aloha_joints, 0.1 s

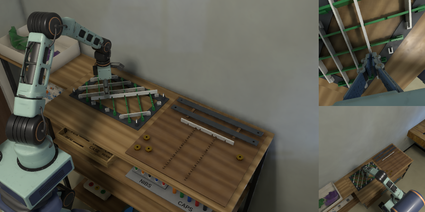R joints -21 38 -14 98 13 46 -134, 530 101 65, -2 1 -100, -71 -70 1, 4. Torso joints 332. Base. Camera -388 -826 1147, 61 41 -67, 55 -83 0
[-0.369, 0.666, -0.241, 1.715, 0.229, 0.807, -2.334, 0.03, 0.332, 0.000, 0.000, 0.000]

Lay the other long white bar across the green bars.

[-0.384, 0.658, -0.250, 1.732, 0.222, 0.783, -2.315, 0.00, 0.332, 0.000, 0.000, 0.000]
